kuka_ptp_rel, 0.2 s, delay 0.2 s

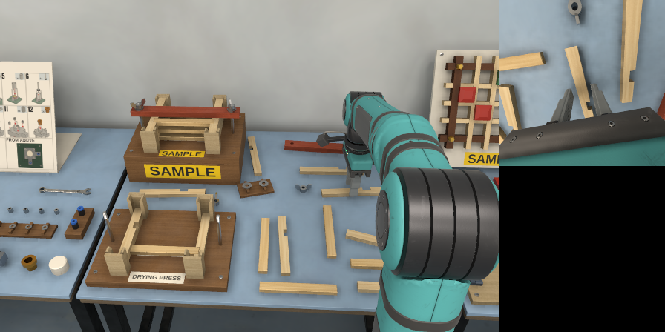R joints 9 3 110 0 67 84, 655 -97 29, 0 0 -100, 100 -5 0, 34. Camera -200 213 802, 78 -5 -63, -8 -100 -2

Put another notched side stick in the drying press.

PTP_REL {A1 0.07, A2 0.03, A3 0.01, A4 0.00, A5 -0.04, A6 -0.07}
